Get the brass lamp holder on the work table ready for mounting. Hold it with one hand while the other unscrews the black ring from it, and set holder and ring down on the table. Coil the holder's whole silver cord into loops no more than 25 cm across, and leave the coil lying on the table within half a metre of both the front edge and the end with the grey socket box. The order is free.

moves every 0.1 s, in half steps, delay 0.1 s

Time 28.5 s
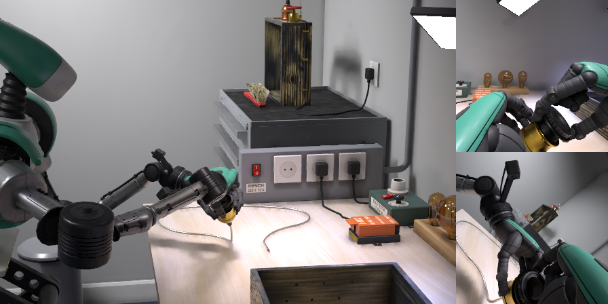C514 R496639676524579557491444582030t515515624i515575625m506545563r490543556l478542551e439619562 L497646681539557427410539482040t517481624i521427625m505425625r488432622l472430609e387672735

R500498500475414438500
R500498500473412437500e550474573 Lt500479495m500505499
R498498499473412437500
R498498499472414438500
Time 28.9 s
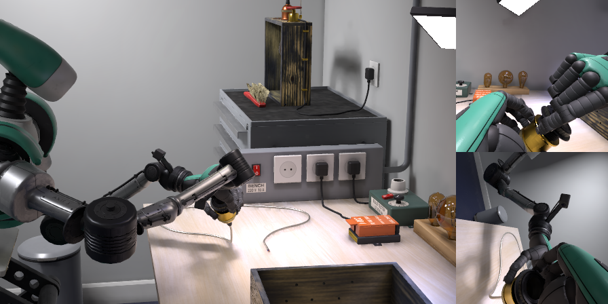C514 R496639676524578558426477563030t515515624i515574625m506545563r490543556l478542551e448619576 L497647681539557427410538482040t517481624i521427625m504425625r488432622l472430609e387672735

R498498499475422443500
R498498499477436453500e520460544
R498498499485462471500
R500496500494486489500
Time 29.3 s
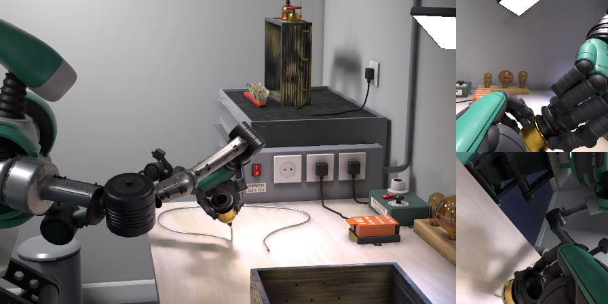C514 R496639676524578558403521512030t515515624i515574625m506545563r490543556l478542551e455612589 L497647681539557427410538482040t516481624i521427625m504425625r488432622l472430609e387672735

hold
hold
R498498499
R498498499
Rt501506500i501494500
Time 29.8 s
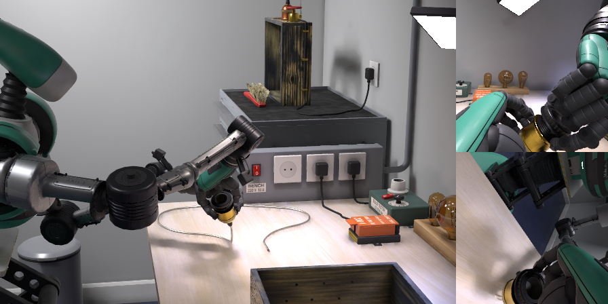C514 R496638676524579557404526505030t515515624i515574625m506545563r490543556l478542551e455610590 L497646681539557427409538482040t516481624i521427625m504425625r488432622l472430609e387672735

Rt500501500i500499500
Rt500499500i500501500
Rt500499500i500501500
Rt500498500i500501500
Rt500498500i500502500
Rt500492500i500509500m500499504r500499502l500499501
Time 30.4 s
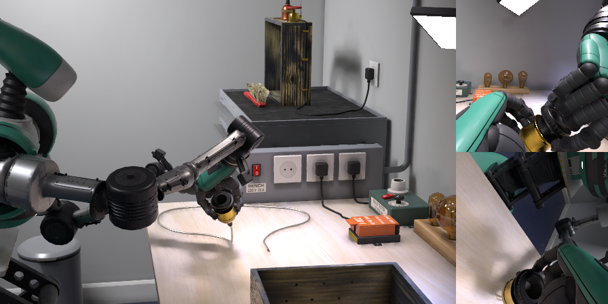C514 R496638676524579557403526505034t515513624i515577625m506545563r490543556l478542551e455610590 L497647681539557427409538482040t516481624i521427625m504425625r488432622l472430609e387672735

Rt500494500i500511500m500499506r500500504l501498505
Rt500496500i500507500m500500506r500499504l500499503
Ri500502500m500500506r500497504l501498505
R500500500505516512500i500499500m500500505r500497504l500500503
